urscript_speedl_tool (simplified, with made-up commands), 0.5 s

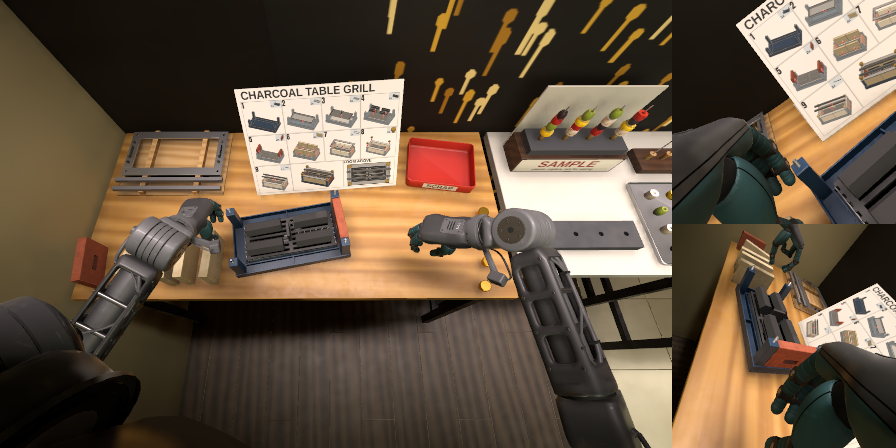R 203 661 232, 0 100 2, -90 -1 44, 20, tips 15 29 124, 24 65 125, 6 64 125, -10 40 66. L -289 682 293, 0 100 4, 5 4 -100, 31, tips 15 -24 124, 24 -70 125, 6 -70 125, -10 -40 66. Base. Head 35 66. Camera 824, 0 91 40, 100 0 0

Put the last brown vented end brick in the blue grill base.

right: speedl(in_tool([0.000, 0.000, 0.000, 0.00, 0.00, 0.00]), a=5)
right: rq_move(202)
right: set_thumb([0.000, 0.000, 0.000])
right: set_index([0.000, 0.000, 0.000])
right: set_middle([0.000, 0.000, 0.000])
right: set_ring([0.000, 0.000, 0.000])
left: speedl(in_tool([-0.244, 0.015, 0.012, 0.00, -0.04, -1.15]), a=5)
left: rq_move(171)
left: set_thumb([0.000, 0.000, 0.000])
left: set_index([0.000, 0.000, 0.000])
left: set_middle([0.000, 0.000, 0.000])
left: set_ring([0.000, 0.000, 0.000])
set_base([0.000, 0.000, 0.000])
set_head([0.00, 0.00])
